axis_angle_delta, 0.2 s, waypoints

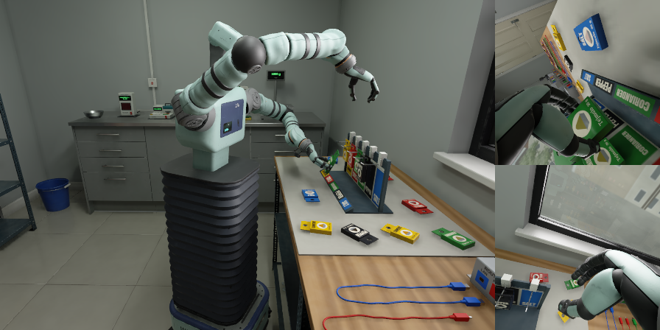R 566 12 431, 2 34 -94, 100 0 2, 34, tips 12 16 104, 18 63 105, 3 63 105. L 446 216 120, 87 27 -41, -24 96 10, 51, tips 13 -9 105, 17 -72 106, 3 -72 106. Base. Camera 650 -1030 538, -41 85 -33, 90 43 0

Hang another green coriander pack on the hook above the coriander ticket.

right position: 0.0 0.0 0.0; rotation: 0.43 -0.86 -0.29 0.1; thumb: 0.0 0.0 0.0; index: 0.0 0.0 0.0; middle: 0.0 0.0 0.0
left position: 0.7 -0.1 0.5; rotation: 0.10 -0.94 0.34 9.7; gripper: 3.6; thumb: 0.1 -1.2 -0.1; index: 0.0 0.7 0.0; middle: 0.0 0.5 -0.1
base: 0.0 0.0 0.0
